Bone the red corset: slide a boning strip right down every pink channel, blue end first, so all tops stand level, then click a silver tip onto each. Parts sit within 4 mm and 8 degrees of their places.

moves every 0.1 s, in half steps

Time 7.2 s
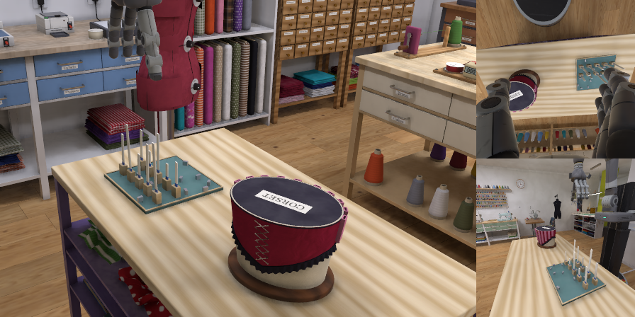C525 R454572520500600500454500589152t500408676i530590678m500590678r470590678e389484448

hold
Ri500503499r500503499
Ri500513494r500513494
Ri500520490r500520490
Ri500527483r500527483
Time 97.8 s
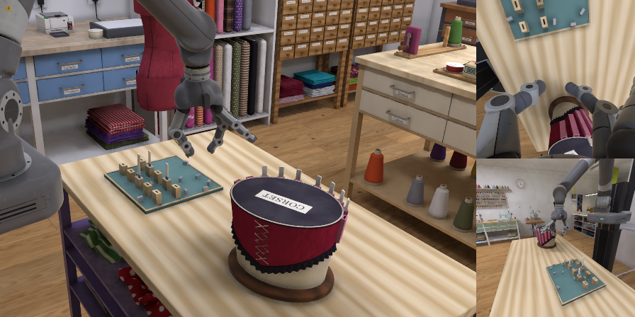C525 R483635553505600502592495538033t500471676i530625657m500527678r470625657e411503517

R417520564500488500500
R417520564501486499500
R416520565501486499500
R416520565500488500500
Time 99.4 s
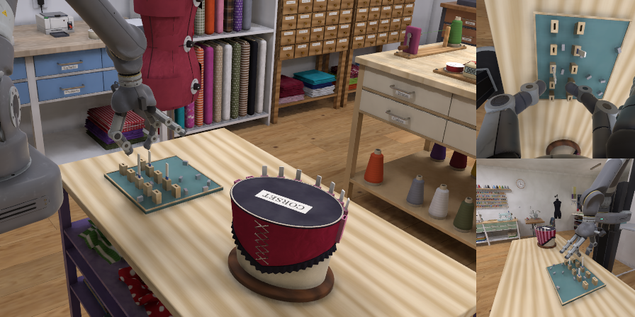C525 R438651588506600504580493560032t500472676i530625657m500527678r470625657e391513530

R500524500t500505500m500495500
R500526500t500505500m500495500
R500522500t500505500m500495500
R500516500t500505500m500495500
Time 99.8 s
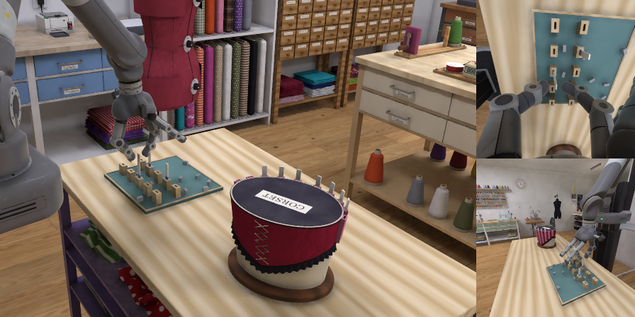C525 R438656588506600504580493560019t500478676i530625657m500520678r470625657e392516532

Rt500505500m500495500
R501502499t500505500m500495500
Rt500505500m500495500
Rt500505500m500495500
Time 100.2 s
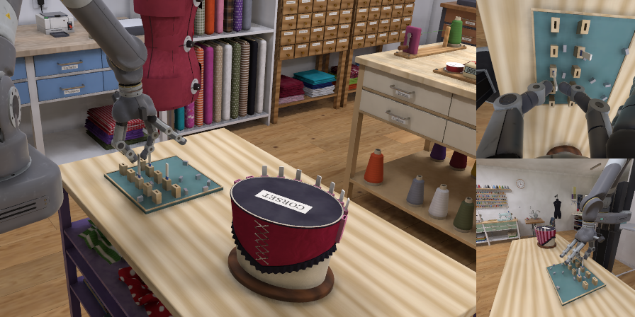C525 R438657588506600504580493560008t500483676i530625657m500514678r470625657e392516533

Rt500505500m500495500
Rt500505500m500495500
Rt500505500m500495500
Rt500504498i500499501m500493497
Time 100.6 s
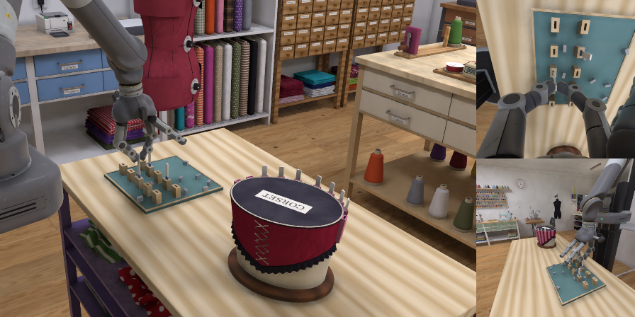C525 R438657588506600504580493560000t500488676i530625657m500511679r470625657e392516533

Rt500512494i500494505m500480489r500496503
R500498500t500519489i500493506m500468481r500493506
R500482500t500521488i500492506m500467479r500493506
R500464500t500522489i500492506m500466480r500492506
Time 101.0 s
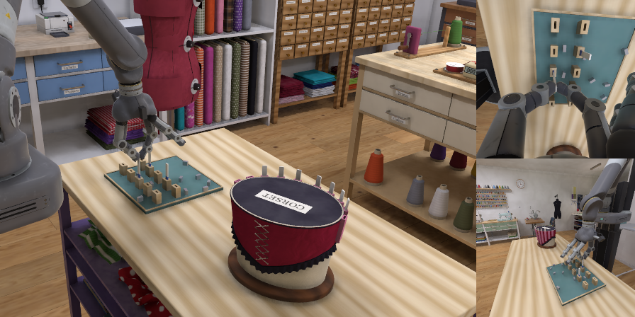C525 R438655588506600504580493560000t500489675i530618662m500509677r470619662e392515532

R499456499t500521489i500492506r500492506
R500460500i500492505r500492506
R500476500i500492505r500492505
R501492501500500500500i500492505
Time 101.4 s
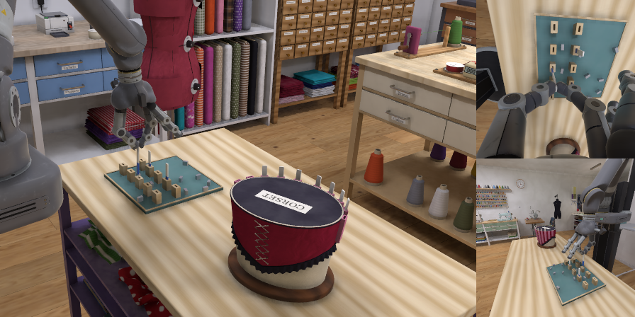C525 R438647588506600504580493560000t500489675i530608669m500509677r470609669e391511528

Ri500492505r500497502
R500500500i500492505r500495503
R501498499
R506490495500498500500i500496502r500497501
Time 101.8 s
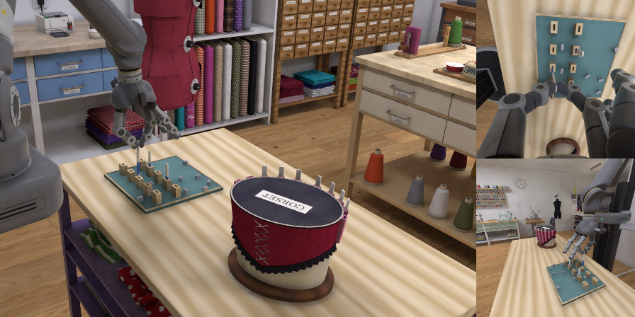C525 R438647588506600504580493560000t500489675i530599675m500509677r470603673e391511528

R512482489500494500500i500499500r500498501
R525474480500492500500i500499500r500498501
R538470470499488501500i500498500r500496502
R542470463499478501500
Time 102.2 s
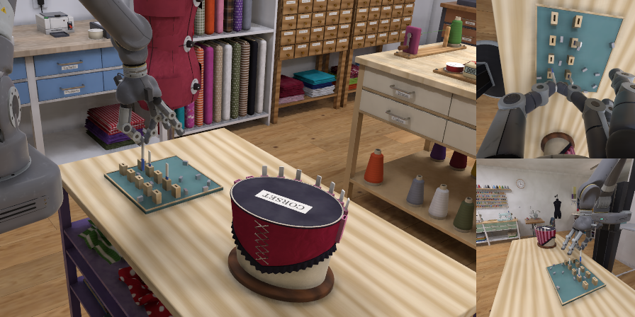C525 R443642584505600504576493565000t500489675i530597676m500509677r470600675e394507524

R547472462499470501500
R551472458499466501500
R557470452499464501500e536478469
R566466447497466500500e537478466
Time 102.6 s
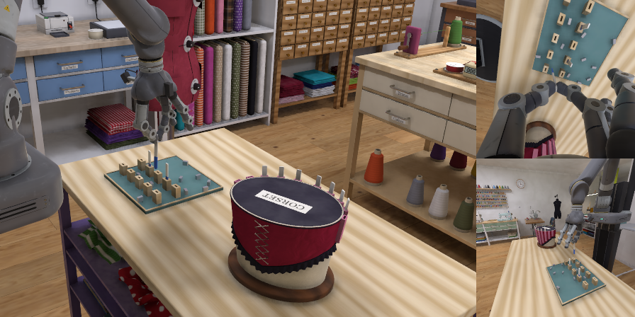C525 R455636574503600505557494582000t500489675i530595676m500509677r470598675e403501516

R567466443496466501500e541480465
R571466442496466501500
R571466442497466500500
R571466442497466500500i500499501r500498500
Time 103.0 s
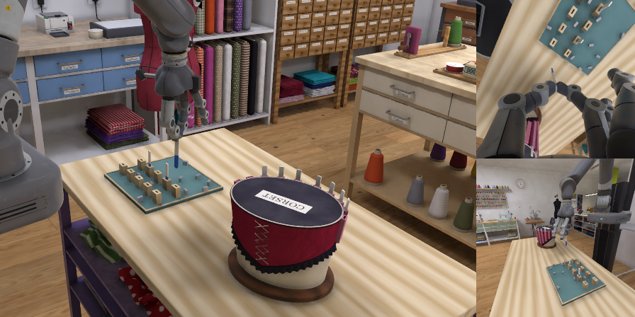C525 R470628561502600504533496594000t500489675i530595676m500509677r470598675e412497508

R570464443497466500500
R570466443497466500500r500498501
R571466442497466500500
R571466442497466500500
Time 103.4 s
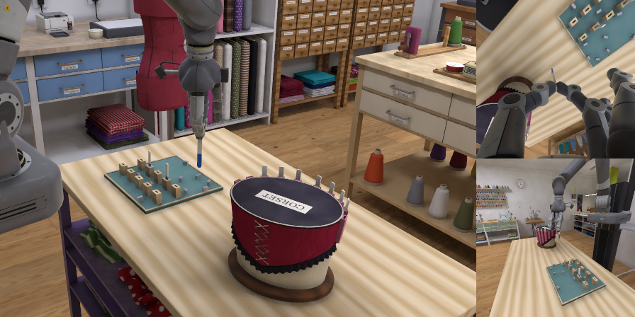C525 R483621550501600503511497599000t500489675i530594676m500509677r470596676e419494500

R570466443497466500500
R564470446497466500500
R561472451499466499500e520500487
R554476458497468497500
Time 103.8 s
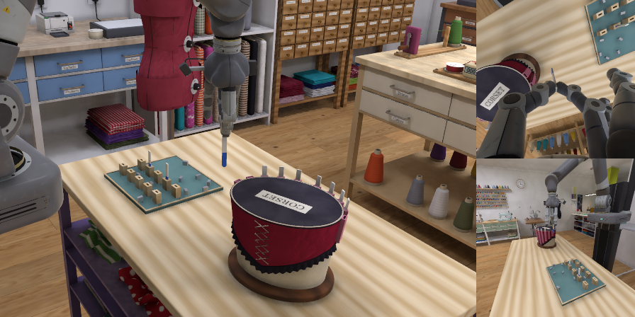C525 R500613536501600502481498598000t500489675i530594677m500509677r470595677e424493495

R548482461496468498500
R544486462497474500500
R541492465500484500500
R531502474499490499500
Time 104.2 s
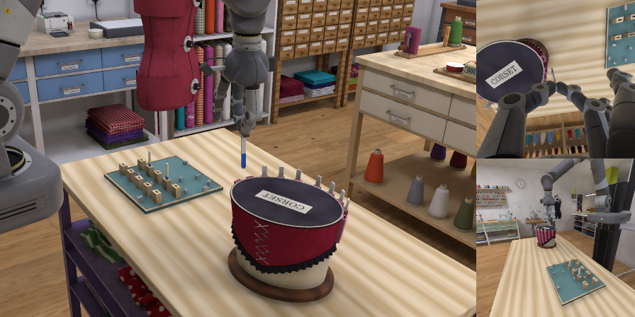C525 R510610528501600501462500593000t500489675i530594677m500509677r470595677e429494493

R517510486499494499500
R506510495
hold
hold
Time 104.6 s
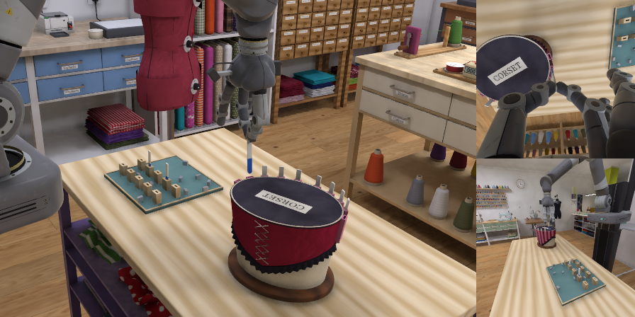C525 R512612526501600500459500591000t500489675i530594677m500509677r470595677e431495493

hold
hold
R503502500498500507500
R503506500495502515500
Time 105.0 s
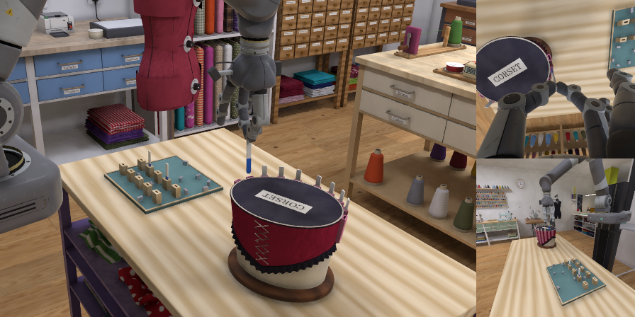C525 R512612526498600499460500592000t500489675i530594677m500509677r470595677e432495493

R504510502494502517500
R504510502495502515500
R500508500
R500510497
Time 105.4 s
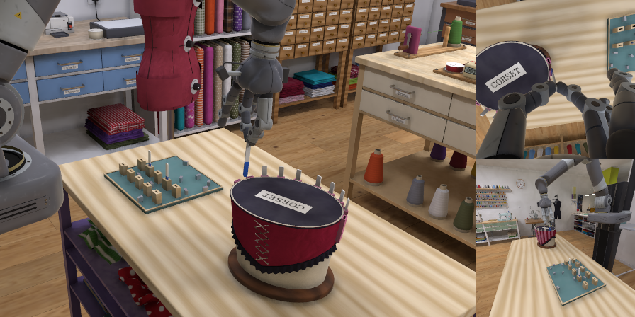C525 R512614526489599497461499592000t500489675i530594677m500509677r470595677e438500497

R500510497
R501508499
R500506500
hold
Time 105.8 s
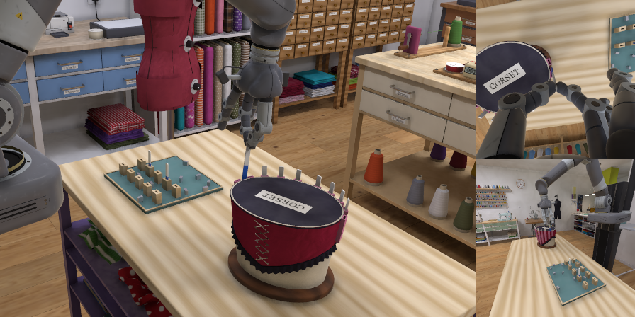C525 R512616525489599497461499592000t500489675i530594677m500509677r470595677e438500497

hold
hold
R501510499
R503524497
R504546496
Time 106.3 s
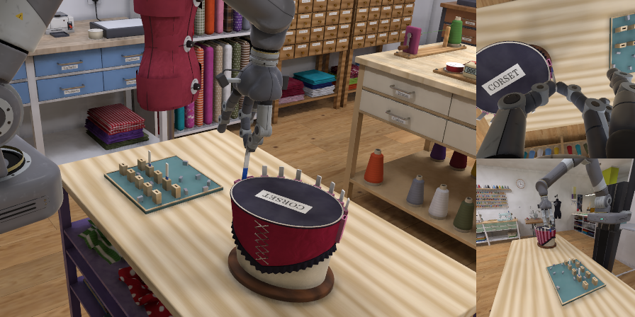C525 R512618525489599497461499592000t500489675i530594677m500509677r470595677e439501498

R504562493
R504560493500500500500
R503546494
R503530497e508512512
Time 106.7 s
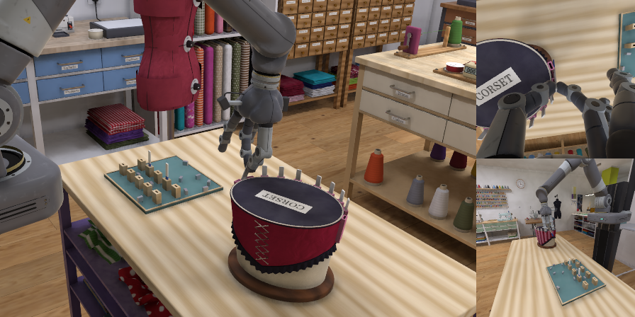C525 R513631524488599496461499592000t500489675i530594677m500509678r470595677e444505500

R503520497
hold
hold
hold
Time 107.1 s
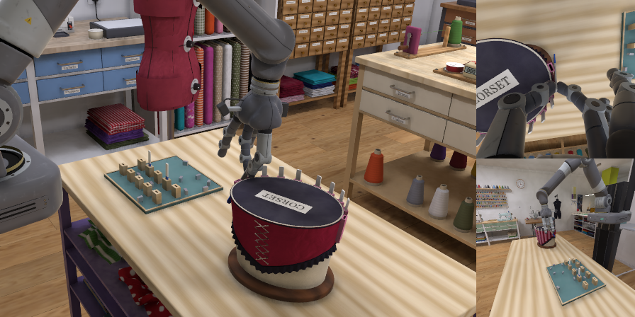C525 R513633524488599497461499592000t500490675i530594677m500509678r470595677e445506502

Rt500510495m500482491
Rt500499500m500499500
R503500500t500498500m500501500
R501496501t500498500m500502500
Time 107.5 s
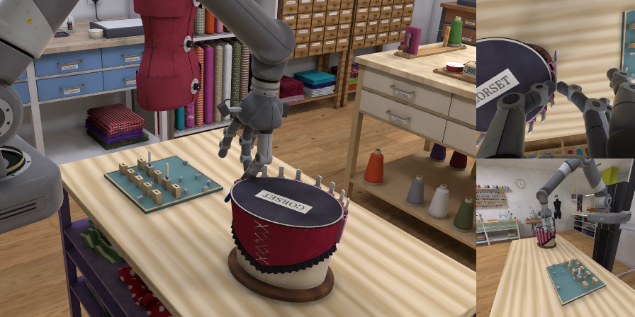C525 R513633524489599497461499592000t500488675i530594677m500511678r470595677e445506501

R499484501t500497500m500503500
R496474504t500492500i500509496m500508499r500508496
R485468516500504500500t500484501i500517491m500515500r500517491
R473468530500510500500t500487501i500521487r500522486
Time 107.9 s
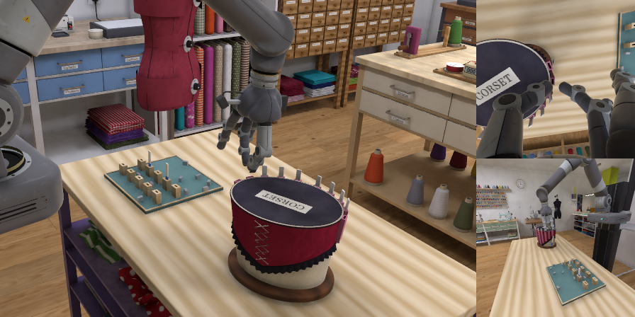C525 R512628525489599497462499593015t500480675i530603673m500519678r470603673e442504501

R468484536501518499500i500519487r500518487
R466504537501524499500t500496500i500514490m500503500r500512490
R465514538501530499500i500508493r500508494
R462516544501534499500r500505496
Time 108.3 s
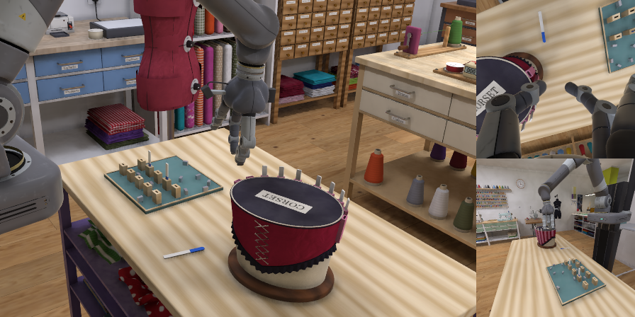C525 R505627534490599500479498598032t500472676i530622660m500527678r470622659e437502503

R453520549503536497500i500504496
R450524555503536497500i500503497e465500527
R447526558502536496500i500503497
R444528563502536496500i500503497
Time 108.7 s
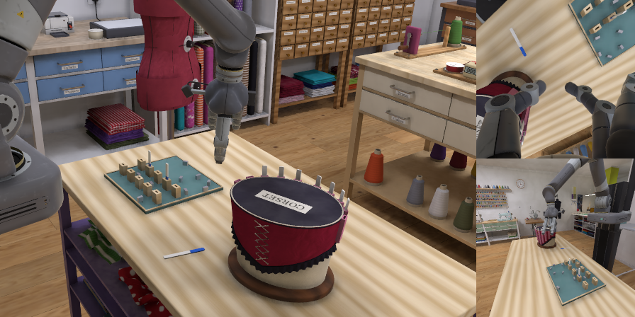C525 R494633546493600503507497600032t500471676i530619662m500527678r470625657e430503508

R441530563502536496500i500503497
R443530562502534496500i500503497
R443530562502534496500i500503497
R444528563502536496500i500503497
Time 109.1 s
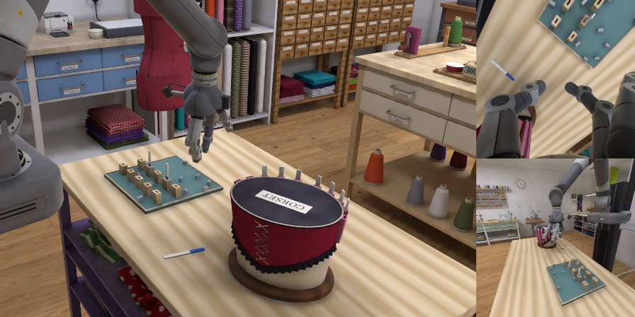C525 R482639560497600505534496594032t500471676i530617664m500527678r470625657e422505516

R443528562502536496500i500504496e452520542
R444528560502536496500e449522542
R449526556502536496500i500506495e451524538
R454526551500534497500e452526537
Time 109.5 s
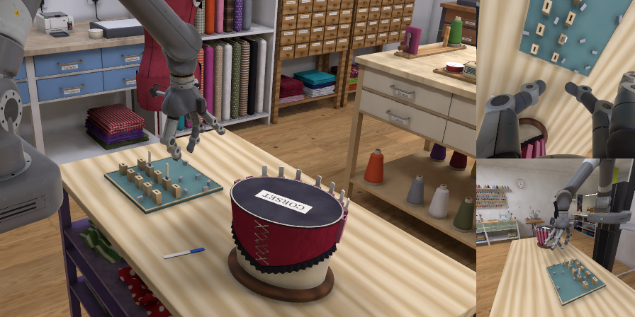C525 R470645573502600506559494581032t500471676i530616665m500527678r470625657e411510525

R457526545500534497500
R462524541500534497500i500505496
R465524541500526497500i500505496
R466528537500516497500i500505496
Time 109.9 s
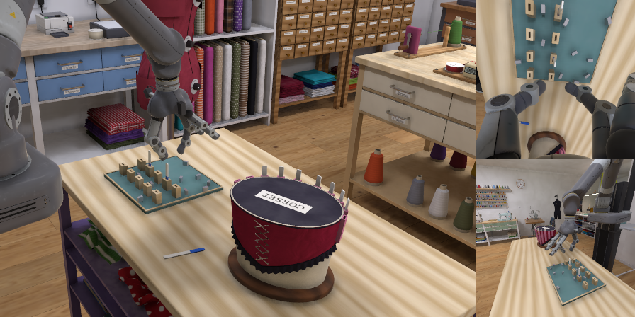C525 R461651583505600504577494564032t500471676i530620661m500527678r470625657e401516533

R475528526501510499500i500504496
R487524512500506500500
R497514506
hold
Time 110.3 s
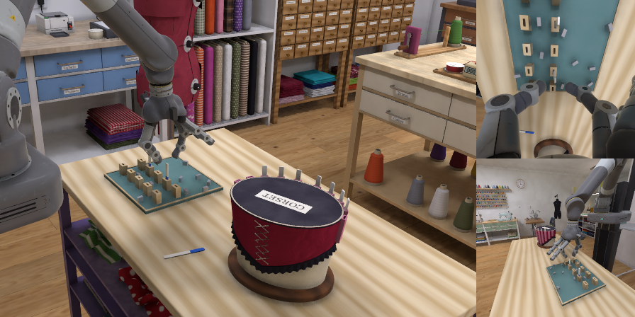C525 R458656587506600503580494560032t500471676i530624657m500527678r470625657e399521537

hold
hold
R500506500t500504500m500496500
R500516500t500505500m500495500
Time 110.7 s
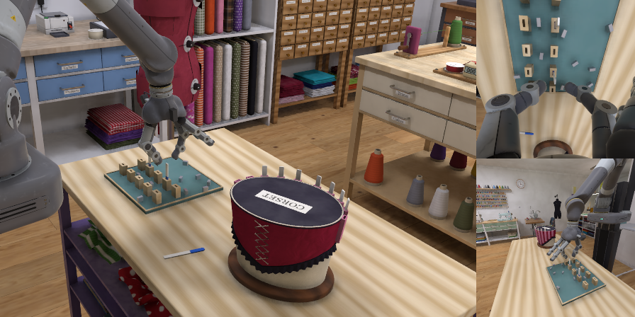C525 R458657587505600504580493560029t500473676i530624657m500525678r470625657e399521537

R500522500t500505500m500495500
R500524500t500505500m500495500
R501522499t500505500m500495500
R501518499t500505500m500495500
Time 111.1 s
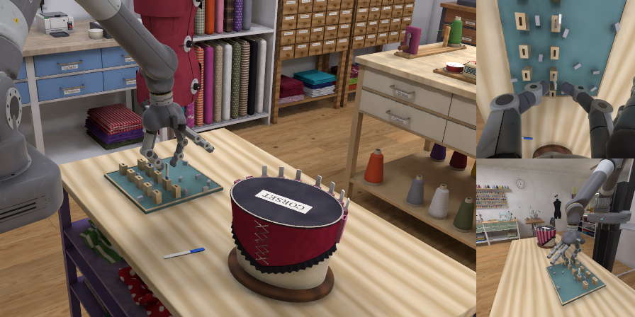C525 R458662587505600504580493560017t500479676i530624657m500519678r470625657e400524539

Rt500505500m500495500
R499502499t500505500m500495500
Rt500505500m500495500
Rt500505500m500495500
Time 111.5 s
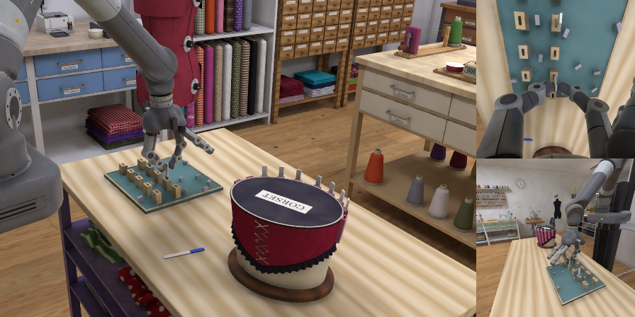C525 R458663587505600504580493560006t500484676i530624657m500513678r470625657e401524539

Rt500505500m500495500
Rt500505500m500495500
Rt500505500m500495500
Rt500507497i500498502m500487494r500498502
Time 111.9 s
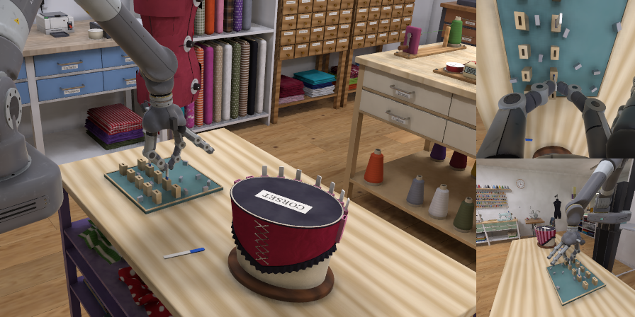C525 R458663587505600504580493560000t500488676i530624657m500510679r470625657e401524539

Rt500515492i500493506m500475486r500495505
R500498500t500522487i500493506m500465478r500492506
R500482500t500521488i500492506m500467479r500492507
R500464500t500522489i500492506m500466480r500492506
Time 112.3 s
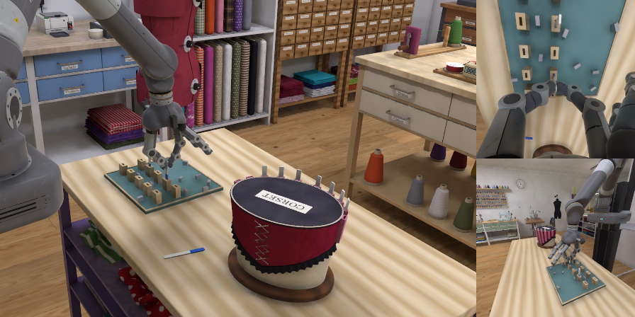C525 R458660587505600504580493560000t500489675i530616664m500509678r470616664e400523538

R500456500i500492506r500492506
R500460500i500492505r500492505
R500476500i500492505r500492505
R500492500i500492505r500492505
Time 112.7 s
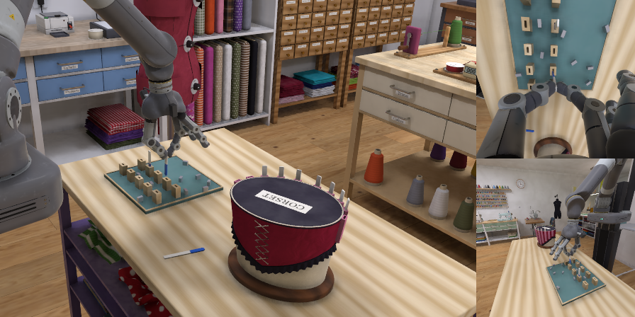C525 R458653587506600504580493560000t500489675i530606670m500508678r470606671e399519535

Ri500492505r500492504
Ri500492504
R501498499
R506490495500502500500r500495502e494496497
